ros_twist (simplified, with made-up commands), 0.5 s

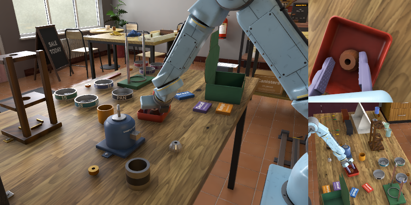R 592 -135 20, 42 -45 -79, -74 -67 -1, 48. Camera 181 581 401, 48 -79 -39, -86 -52 -1

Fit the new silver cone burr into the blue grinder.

twist: {linear: {x: -0.046, y: 0.033, z: 0.085}, angular: {x: 0.00, y: 0.00, z: -0.03}}
gripper: {position: 0.048}
